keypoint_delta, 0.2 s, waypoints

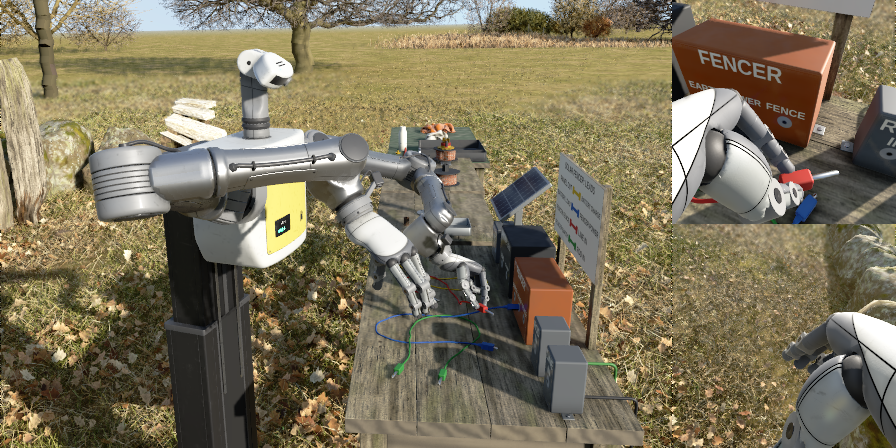R 105 437 1020, 20 97 14, 59 0 -81, 104, tips 9 -10 133, 25 112 135, 7 113 135, -11 113 131. L 357 695 1541, 23 82 -53, -86 -9 -51, 3, tips 16 -36 134, 17 -61 135, 7 -49 67, -11 -47 60. Base. Camera 812, -1 29 96, 100 2 0

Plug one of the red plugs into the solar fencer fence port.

R500500500 L494501504520499508509500508t505465484i507534481m500500500r500500500
